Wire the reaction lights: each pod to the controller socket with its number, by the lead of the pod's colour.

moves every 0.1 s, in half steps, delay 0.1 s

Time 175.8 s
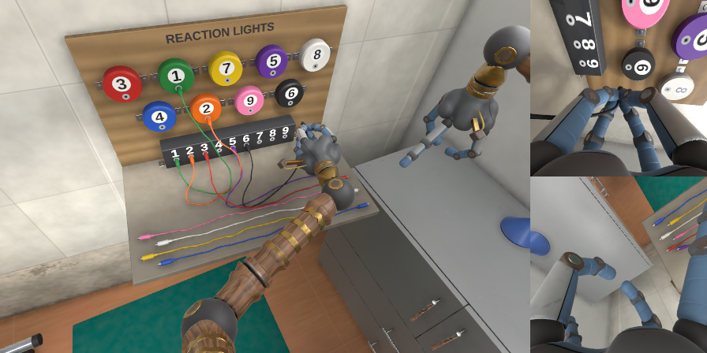C550 R623645403500600500451499587019t500480663i646500658m500520663r354500658e696588335 L537666440480514597429429495002t500511679i510500679m500490679r489500679e476668294

L477498563519480505500
L481498553515486502500
L486496539508492502500
L488496523
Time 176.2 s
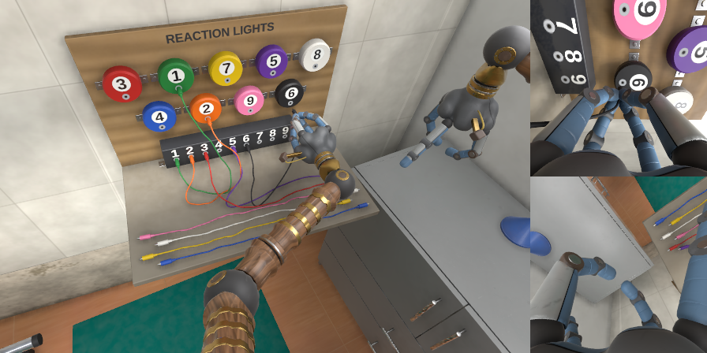C550 R623645403500600500451500587019t500480663i646500658m500520663r354500658e697588335 L533666454466501594433429477002t500511679i510500679m500490679r489500679e486659305

L492498510t500494497i491500495m500509495r509500495
L497500502
hold
hold
hold
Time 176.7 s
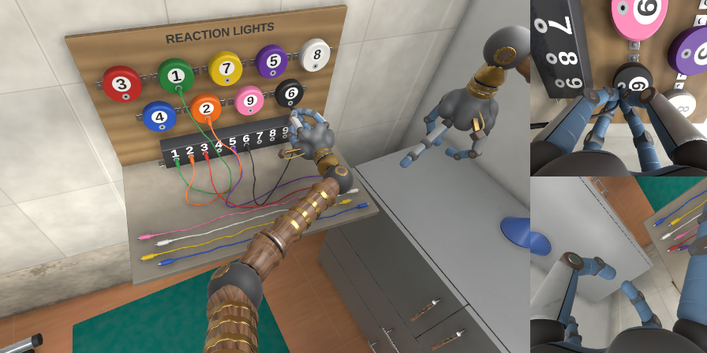C550 R623645403500600500451500587019t500480663i646500658m500520663r354500658e697588335 L532666457466500594434429476002t500511679i510500679m500490679r488500679e488657308

hold
hold
R496498498 L498500497502500499500
hold
R498498497
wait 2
L496500498
L496500500
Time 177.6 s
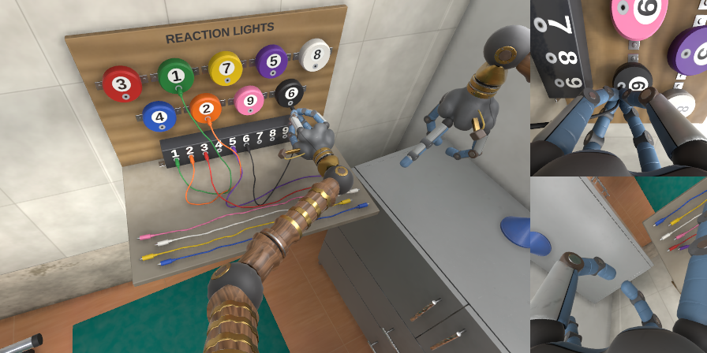C550 R623645403500600500451500587019t500480663i646500658m500520663r354500658e697588335 L532666457466500594433429476002t500511679i510500679m500490679r488500679e488657308

L495498503500502500500
L496498505
L494498506
L494498506
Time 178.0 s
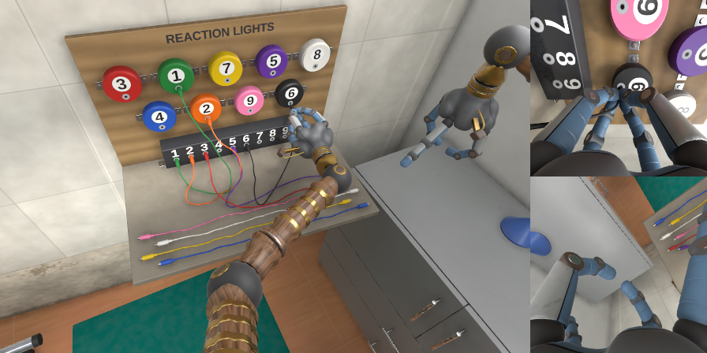C550 R623645403500600500451500587019t500480663i646500658m500520663r354500658e697588335 L531665458466500594433429476002t500511679i510500679m500490679r488500679e488656308

L496496505
L497492502
L494492506i490500495r510500494
L492494510t500493496i489500494m500511494r512500494
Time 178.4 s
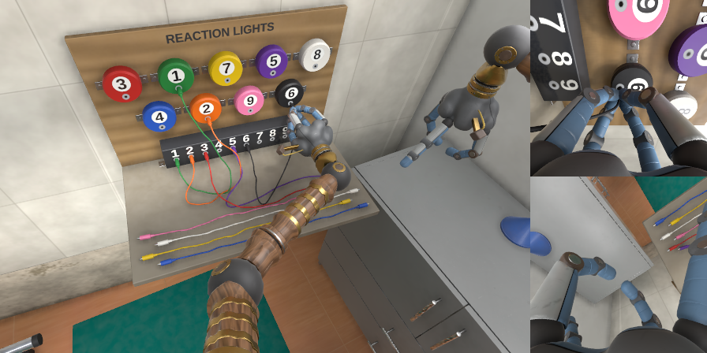C550 R623645403500600500451500587019t500480663i646500658m500520663r354500658e697588335 L531665459467500594433429476002t500511679i510500679m500490679r488500679e488655309

L488496512t500492495i488499493m500512493r513500493
L485498514i487499493r513500492
L485500514
L487500513m500512493
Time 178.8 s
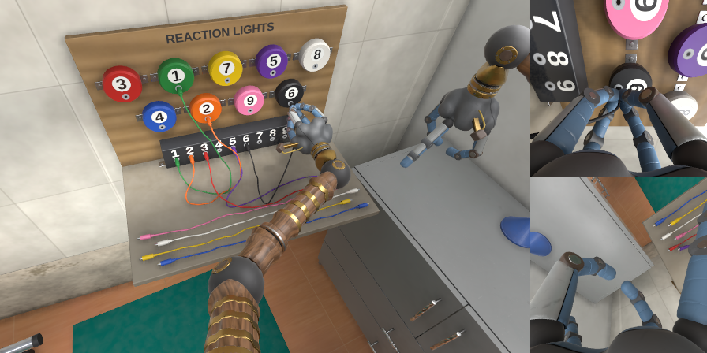C550 R623645403500600500451500587019t500480663i646500658m500520663r354500658e697588335 L531664461467500594433429477002t500511679i510501678m500490678r489500679e489654310

hold
hold
hold
hold
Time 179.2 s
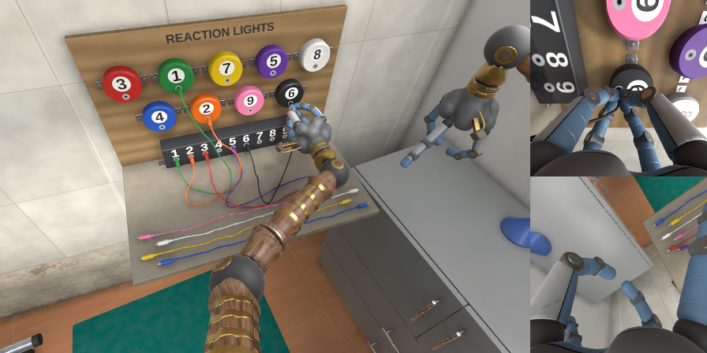C550 R623645403500600500451500587019t500480663i646500658m500520663r354500658e696588335 L530664462467500594433429477002t500511679i510500679m500490678r488500679e489654310

L491498505t500494496i490500494m500510494r511500494
L494498501t500501498i500500497m500500498r502500497
L495500499t500510500i510499500m500490500r492500499
L498500497t500512501i514499501m500487501r488499500
L499500494t500511501i514499502m499486502r487499501
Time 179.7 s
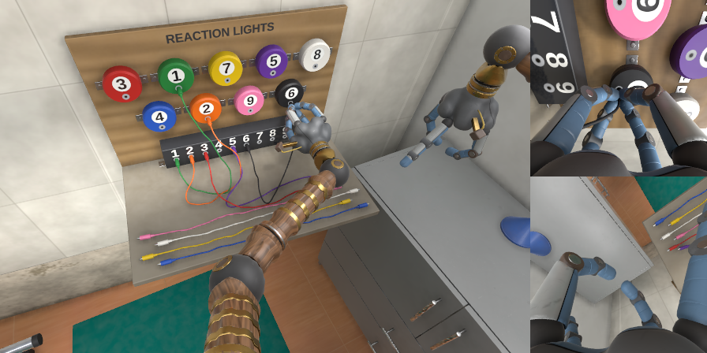C550 R623645403500600500451500587019t500480663i646500658m500520663r354500658e696588335 L530664462466500594433429476012t500517678i514500677m500486677r485500677e489654311

L502500492t500502500i505500501m500495501r495500501
L502500487t500504500i505500500m500494500r495500500
L506498478t500509500i509500500m500491500r491500500
L509500464500502500500t500514500i514500500m500486500r486500500
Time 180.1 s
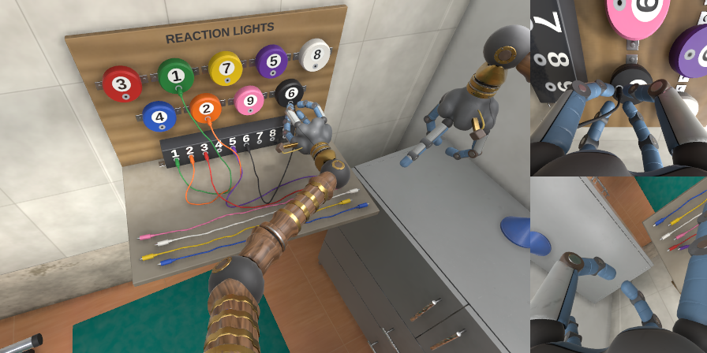C550 R623645403500600500451500587019t500480663i646500658m500520663r354500658e697588335 L530664460467500594433429476030t500525678i524500679m500475678r475500678e489654310

L513500451498506501500e491518485
L517502431498516501500e471532466
R495500499 L521500418500524500500
R485508502502502499500 L523500410500528500500
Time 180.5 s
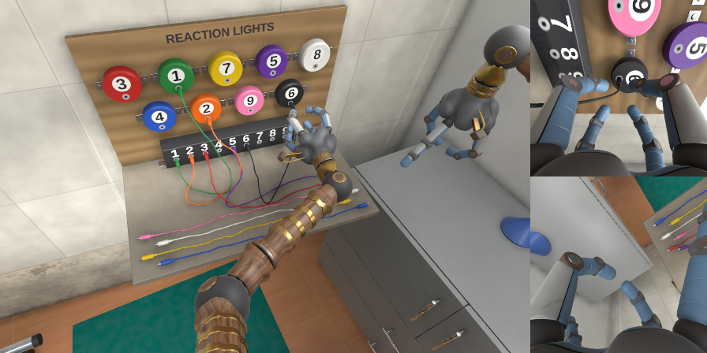C550 R623645403500600500451500587019t500480663i646500658m500520663r354500658e697588335 L535664448475501597432429483055t500537678i537500679m500463679r463500678e482661303

R472518507502504499500 L519498407500532500500
R449530516500508500500 L503492412499534498500e471558408
R432540522500512500500 L487482419497534499500e493562395
R428544524500514500500 L479478429500532500500e505552404
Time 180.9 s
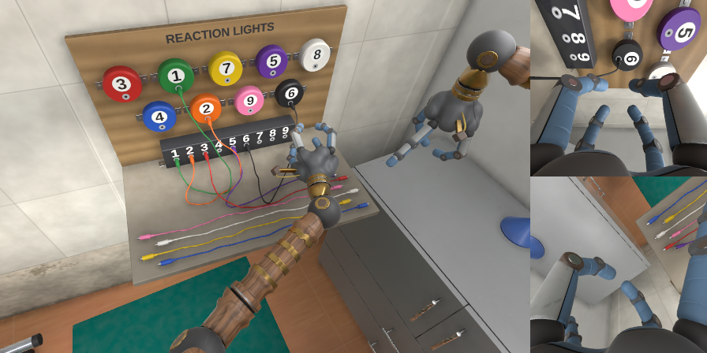C550 R614650406500600500455500589019t500480663i646500658m500520663r354500658e693590339 L538663429498503600429429501056t500537678i537500679m500463679r462500678e471675282

R433540521502512499500 L475476438503528501500e502536422
R437538519502512499500 L475476443503526501500e493522441
R438538521501512502500 L474474445500526500500e477510458
R438538521501510502500 L475476447498524501500e462498471
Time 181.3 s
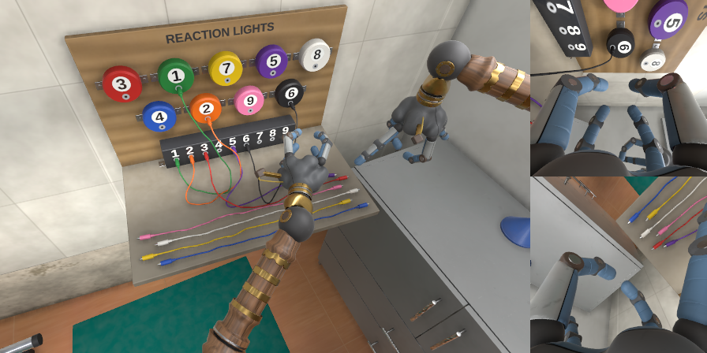C550 R602658411501600500463500593019t500480663i646500658m500520663r354500658e682595349 L535658418516503599431429513056t500537678i537500679m500463679r462500678e470685261

R433540521502510499500 L475476447495524503500e436484489
R422546525502514499500 L473476444485524506500e410468509
R414552528501516502500 L472476442478526511500e399456523
R412554529503516501500 L473476444477528512500e405450528
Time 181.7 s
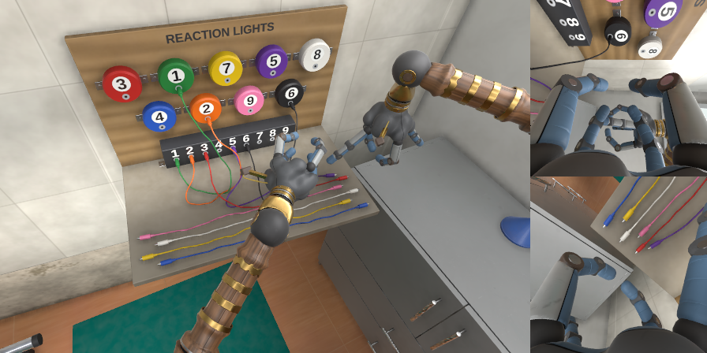C550 R585668418501600499473501596019t500480663i646500658m500520663r354500658e669600358 L530651405534511593437429531056t500537678i537500679m500462679r462500678e456683254

R416554527503514501500 L475476443477528512500e408442534
R422554525503514501500 L479474441478530511500e398424540
R436554522503512501500 L480476447480528510500
R459560513503508501500 L483482459485522506500
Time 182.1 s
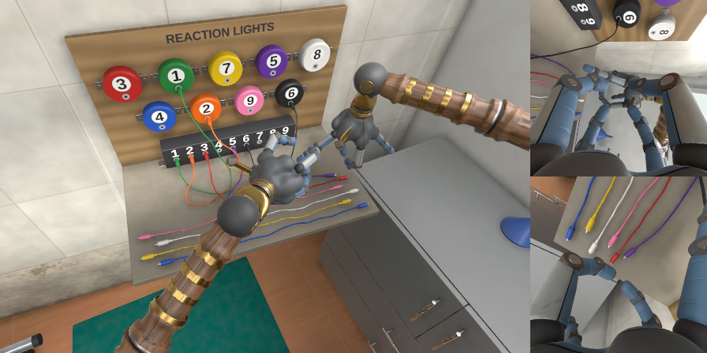C550 R567681424501600500484501599019t500480663i646500658m500520663r354500658e653606366 L526646392550528582452431553056t500537678i537500679m500462679r462500678e435671256

R480558505e492528495 L488490472490516503500
R495548499 L494496485494510501500
R501530497
R501516497
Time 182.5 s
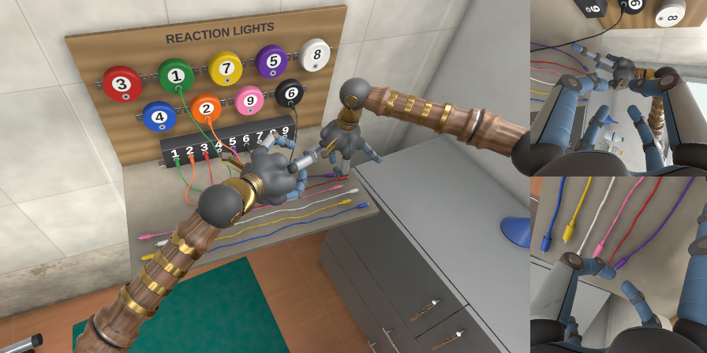C550 R563692426501600500486500599019t500480663i646500658m500520663r354500658e646612367 L524644388557534575459433562056t500537678i537500679m500462679r462500678e421660258

hold
R499500498500500500500
hold
hold
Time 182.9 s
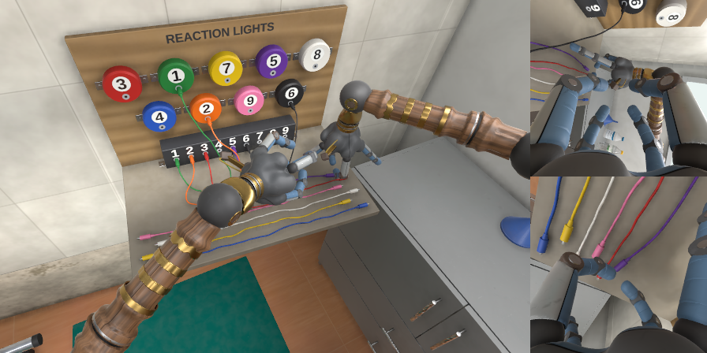C550 R563693426500600500486500599019t500480663i646500658m500520663r354500658e646613367 L524644388557534575459434562056t500537678i537500679m500462679r462500678e421659258

R499506498
R498516501500502500500
R500530504
R500540504500502500500
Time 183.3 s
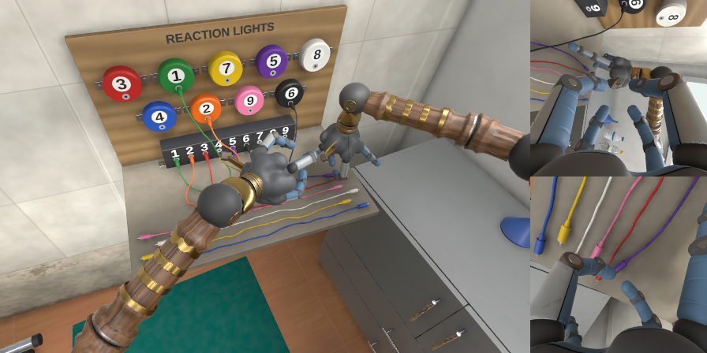C550 R563696426500600500487500599019t500480663i646500658m500520663r354500658e646614367 L524644388557534575459434562056t500537678i537500679m500462679r462500678e421659258

R499538503
R500530500
R499518498
R498510497
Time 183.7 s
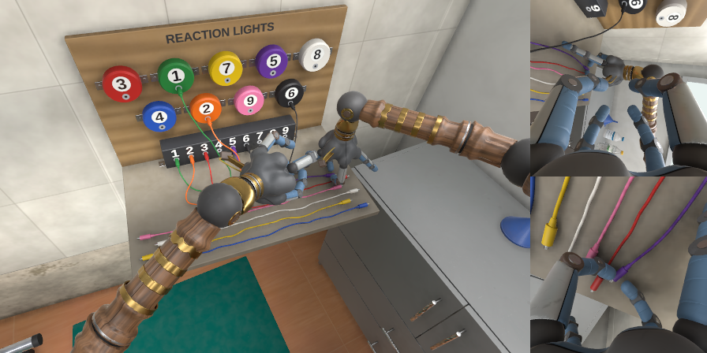C550 R563703427500600500488500599019t500481663i646500658m500520663r354500658e644618366 L524644388557535575459434562056t500537678i537500679m500462679r462500678e421659258

hold
hold
Rt500499501
hold
